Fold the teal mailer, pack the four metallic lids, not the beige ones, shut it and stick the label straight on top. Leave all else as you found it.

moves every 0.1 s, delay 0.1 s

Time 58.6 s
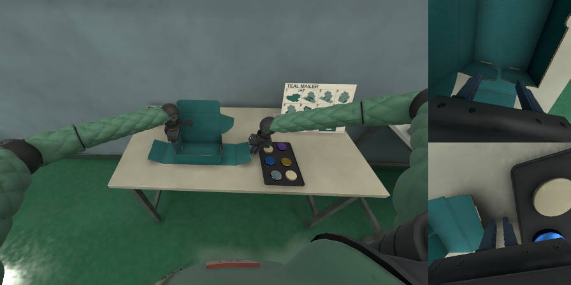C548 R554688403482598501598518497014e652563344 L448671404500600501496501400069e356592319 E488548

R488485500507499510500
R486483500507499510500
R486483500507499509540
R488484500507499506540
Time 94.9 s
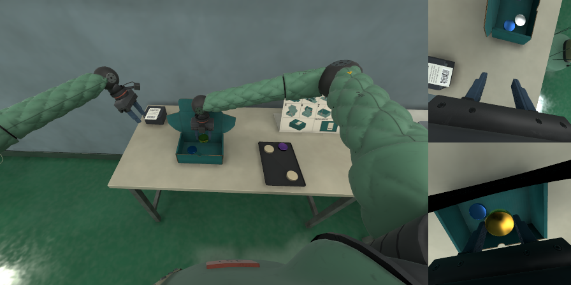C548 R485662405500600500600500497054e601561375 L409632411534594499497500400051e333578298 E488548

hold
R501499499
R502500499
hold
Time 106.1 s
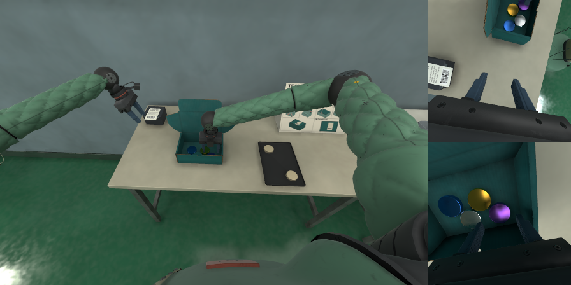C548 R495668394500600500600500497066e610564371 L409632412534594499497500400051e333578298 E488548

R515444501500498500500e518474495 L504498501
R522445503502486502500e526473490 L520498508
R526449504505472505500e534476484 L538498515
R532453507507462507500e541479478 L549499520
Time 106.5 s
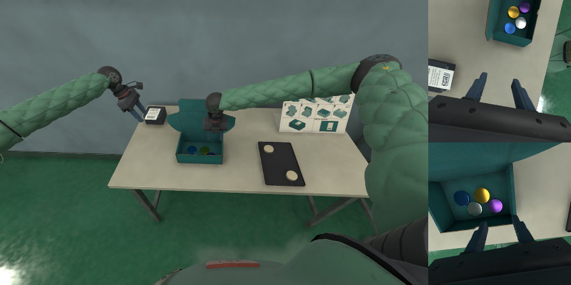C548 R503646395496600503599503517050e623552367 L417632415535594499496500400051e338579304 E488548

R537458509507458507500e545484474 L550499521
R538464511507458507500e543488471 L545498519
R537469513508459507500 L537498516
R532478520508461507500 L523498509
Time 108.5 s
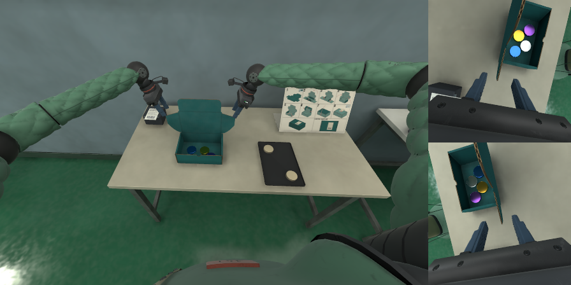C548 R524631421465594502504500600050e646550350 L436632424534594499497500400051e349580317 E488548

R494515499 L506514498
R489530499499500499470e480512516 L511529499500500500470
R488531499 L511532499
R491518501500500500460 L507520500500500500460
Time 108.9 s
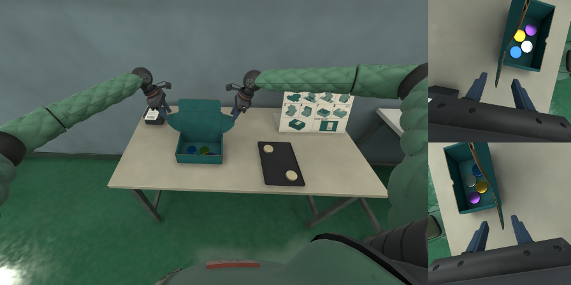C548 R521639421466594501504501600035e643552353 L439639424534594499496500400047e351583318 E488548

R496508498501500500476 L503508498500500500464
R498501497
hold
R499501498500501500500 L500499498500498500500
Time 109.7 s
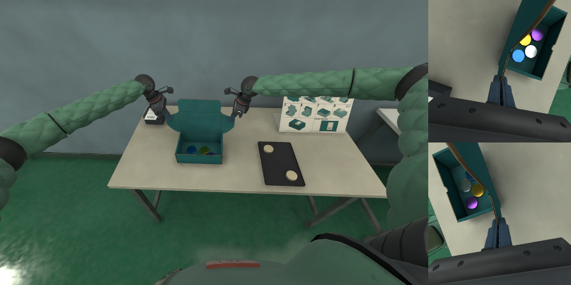C548 R519643419467594510528500596002e643553352 L441643421533594507521500402002e348586314 E488548

R491501485500538500500e497526500 L506499485500462500500e497523487
R489501486499540500500e493534503 L509499486500461500500e507541487
R488501487499541500500 L511499486500460500500e513546489
R486501489499541500500 L513499488500460499500e518541495
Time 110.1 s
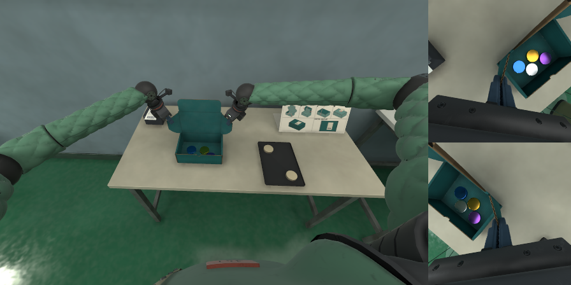C548 R517643414475594524570500572002e644560352 L443643417525594523565501424002e346594309 E488548

R484501490499542499500 L514500489500458499500e521533501
R482501493499543499500 L515500491499457499500e524524508
R482501495499543500500 L516499494499458499500e527518514
R486501495501534500500 L513499495501467499500
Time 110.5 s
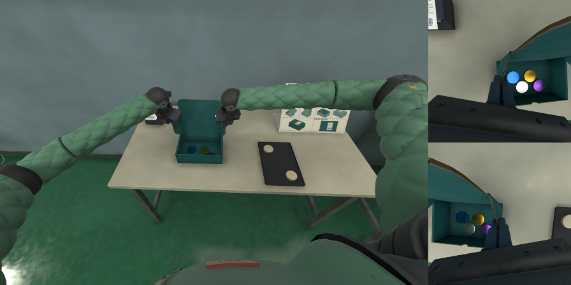C548 R510643411496594534599500511002e631566360 L450643413506594534598500483002e355608309 E488548

R491502494504522500500 L509500494504478499500
R495506490509511500500 L504503489509489499500
R498509484516505500500 L501507484516496499500
R499513480521502499500 L499512480522500499500
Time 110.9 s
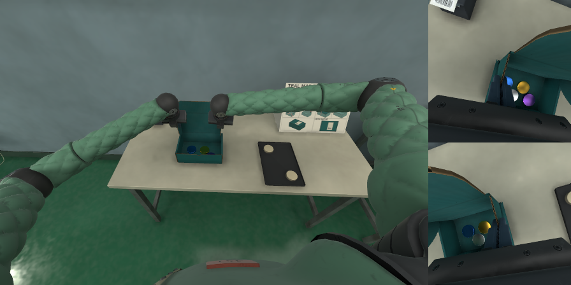C548 R507644408503590544600501491002e627568362 L453645410499590544600499504002e357612307 E488548

R499516479524501498500 L498514479524500499500
R499519480526501498500e489526500 L498517481526500499500e487525461
R499520482527501499500e486528501 L498519483527500499500e490527459
R499520486525501499500 L499519485525500499500e495528460
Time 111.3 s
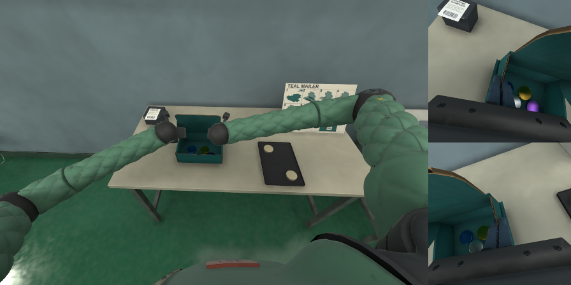C548 R507652400505566575600503491002e625580361 L452652402500565576600497502002e349624288 E488548

R500519487523501499500 L499518487523500499533e500528464
R500512492515500499500 L500511491515500499500
R501505496
hold
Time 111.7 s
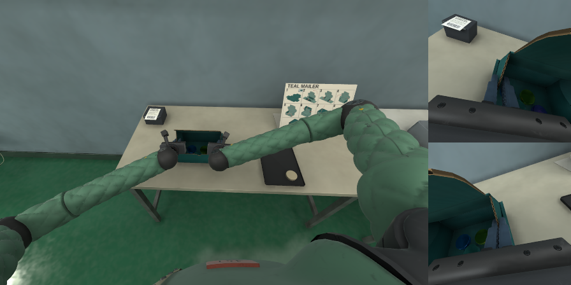C548 R507657397505548588600504492002e621587361 L452657399501547588600496501032e349632277 E488548

hold
hold
L500498498
L499491484
L498481466500500500515e489496487
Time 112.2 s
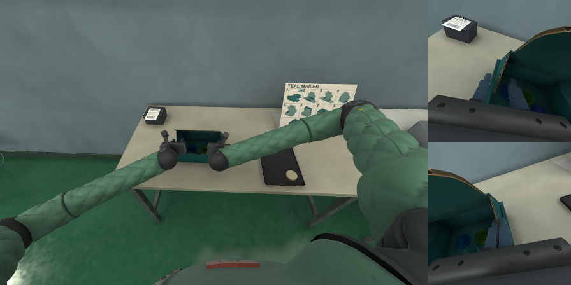C548 R507657397505548588600504492002e621587361 L452657398501547588600495501035e348632276 E488548

L489474461e480489482
L478472468e474481482
L475470477499507510500e468465490
L481466482497517522500e466450503
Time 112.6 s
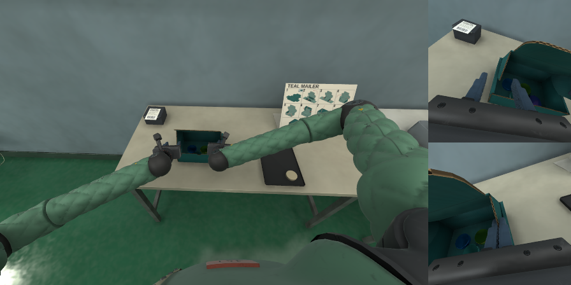C548 R507657397505547588600504492002e621587362 L446647384501547588600496501050e338624269 E488548

L491461487495524530500e470441517
L501461491493526532500e479442527
L510460495493527534500e489444536
L519463497493528536500e499447545
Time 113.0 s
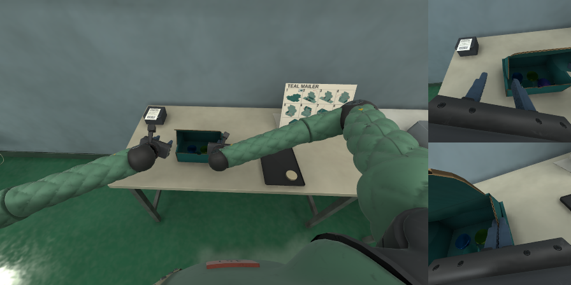C548 R507657397505548588600504492002e621587362 L444634380508554584591531472050e329606274 E488548

L529471500493529537500e511453555
L538481502493530537500e523458562
L543491504493529537500e533463565
L545495505493529537500e542462567
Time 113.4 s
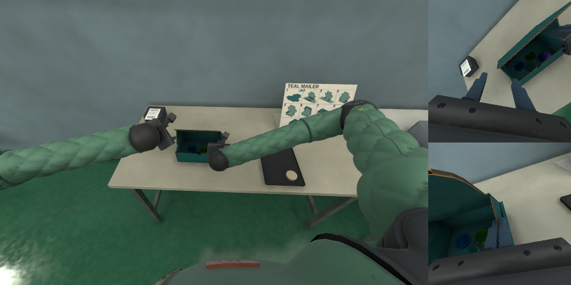C548 R507657397506548588600504492002e621587361 L456622380508568573538565435050e336582302 E488548

L535498504494523529500e535469551
L518498501497512515500
hold
L498498497500500500500
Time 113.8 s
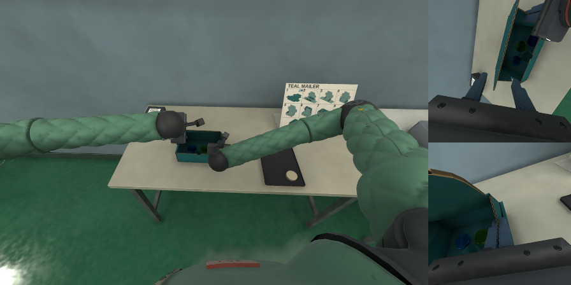C548 R506658396505548588600504492002e620587361 L467622381502574567497567426050e344574314 E488548

hold
hold
hold
R502500499 L502499500
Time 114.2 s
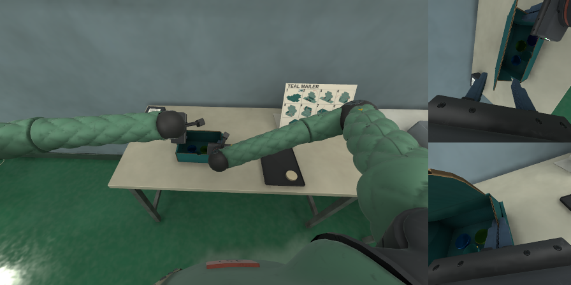C548 R507658397506548588600504492002e621587361 L468622381502575567497567426050e345574315 E488548

L502498499
hold
hold
L500499499
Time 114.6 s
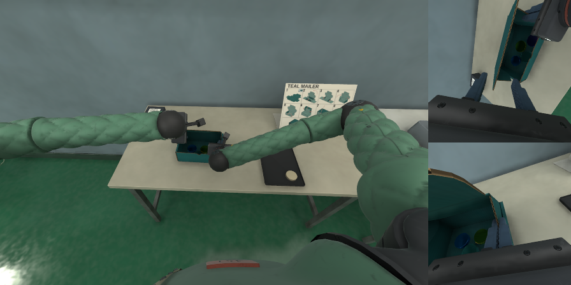C548 R507658397506547588600504492002e621587361 L468622381502574567497567426050e345574315 E488548

L500501501
L500512515500502500500
L500525530500503500470
L501527531
L501522522501501500460
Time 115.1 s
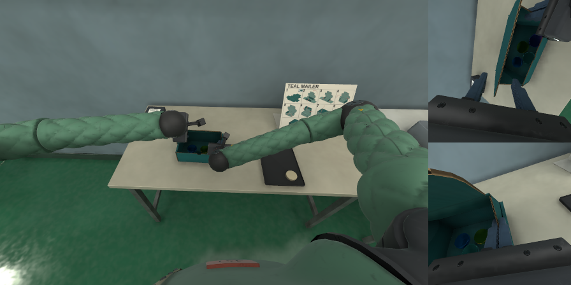C548 R507658397506547588600504492002e621588361 L468629390504575566495567426042e347578316 E488548

L500511511501500500469
hold
L500499499
R499498498500499501533
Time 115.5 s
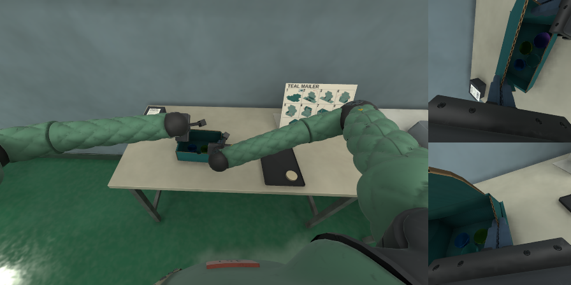C548 R507658397506547588600504491002e621588361 L468633394504574567495567426002e348580316 E488548

hold
hold
hold
hold
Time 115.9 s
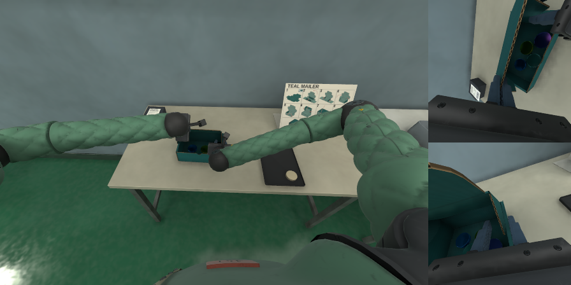C548 R507658397505548588600504492035e621587361 L468633394504574567495567426002e348580316 E488548

hold
R500498497
R498490484501502500500
R499480470500504500500e494504502
R516479472496505499500e511495496
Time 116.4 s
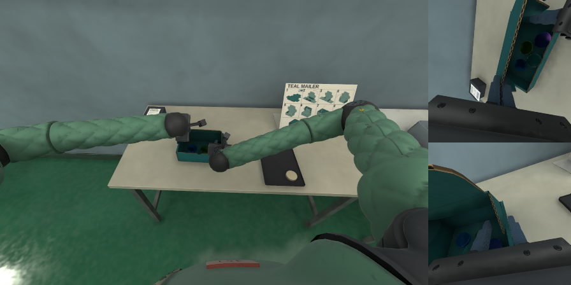C548 R507655393507547588599505490035e621588361 L468633394504574567495567426002e348580316 E488548

R539483485491505498500e533483486
R554488498484508497500e544475480 Le500498501
R554491506479511496500e539473482
R545494521475512494500e525473490
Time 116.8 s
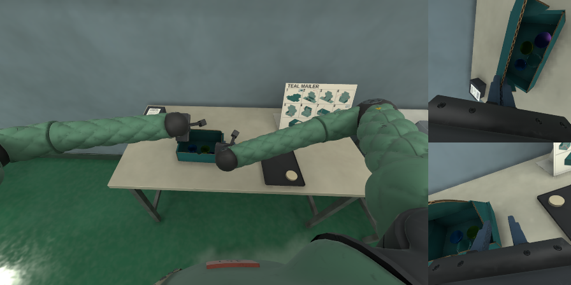C548 R523649388516561578598499480035e636579354 L468633394504574567495567426002e348579316 E488548

R533496535474512494540
R521498544474513494540
R513500546474513494540
R509499548474512495540e472494521
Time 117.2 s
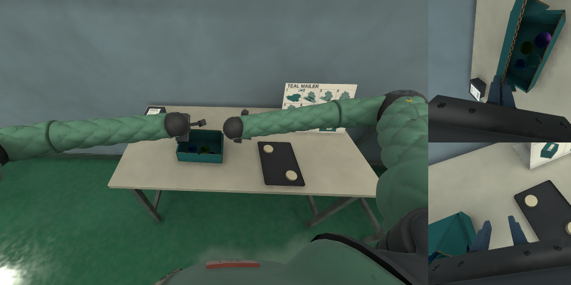C548 R535649401532580551593483468045e638573354 L468633394504574567495567426002e347579317 E488548

R507499547474512495540e466495524
R500499545475512495535e455500528
R492499543475512494500e444504531
R477499535475512494500e429502535
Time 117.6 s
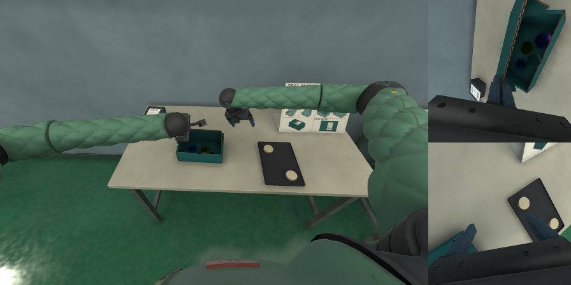C548 R538649421544589512585463463109e626571362 L468633394504574567495567426002e348579316 E488548

R463499526475512495500e417492537
R451498514478511495500e411483534
R447498505482509496500e411481528
R444499501489505498500e417481520
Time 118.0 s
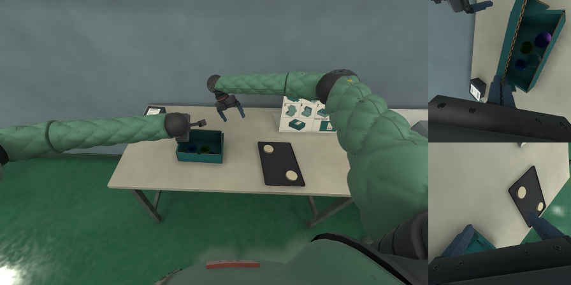C548 R522650432550581469574442467110e588564378 L468633393504574567495567426002e348579316 E488548

R444500501e424487514
R445502498e433499508
R445504495501500500500e439513503
R448508490e444519500
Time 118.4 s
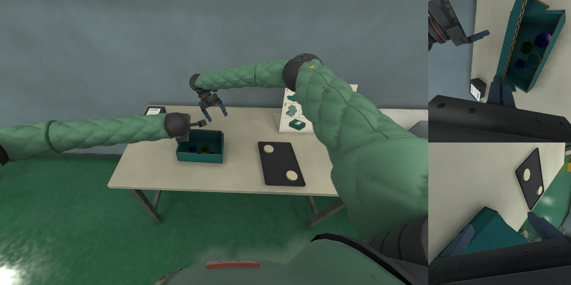C548 R502650433550578462572438468110e569559381 L469633393504574567495567426002e349579316 E488548

R452512485e448519498
R469523482501497501500
R489535481501494502500
R502529487501495502500
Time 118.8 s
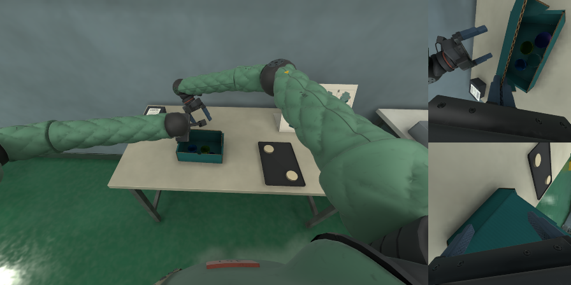C548 R482656428550578463573439469110e553564381 L469633393504574567495567426002e349579316 E488548

R503512494
hold
hold
hold
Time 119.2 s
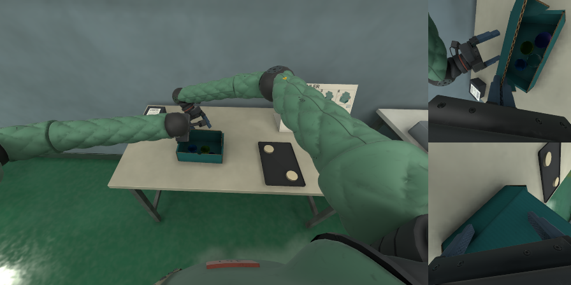C548 R482664425551579466575440472110e554568381 L469633393504574567495567426002e349579316 E488548

hold
hold
R502498499
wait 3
R501499499500499500500 L501499500508500499500
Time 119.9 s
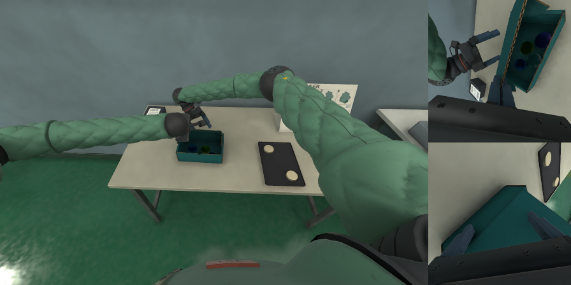C548 R483664425551579466575440472110e554568381 L469633393504574567495567426002e349579316 E488548

R501499499500498501500 L501499502518500499500
L501501502527500498500
R501498498 L501501503531500498500
L501503503534500498500e500540482
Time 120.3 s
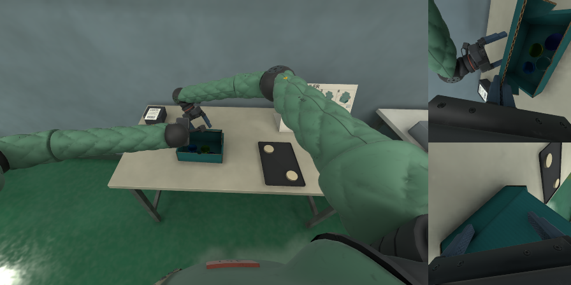C548 R483664425550580467576441473110e554568381 L469633394505558581496581442002e347585312 E488548

L501504505536500498500e504534487
L502506506536500497500e509534490
L503507507536500498500e513536492
L502509505536500498500e518538494
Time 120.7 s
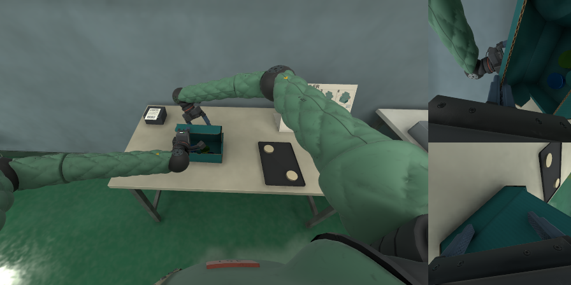C548 R483664425550580468576441473110e555568381 L469635396506507600500600493002e350604305 E488548

L502509505534500498500e521534498
L502507504529500498540e522526503
L502504501518500499540
L502501500507500500540
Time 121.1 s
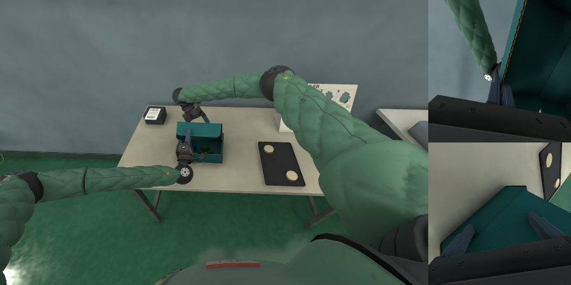C548 R483664425550580467576441473110e554568381 L469638398506466594502594534002e356613305 E488548

L501499499501500500536
hold
hold
R501499499500501500500 L501503500498500500500
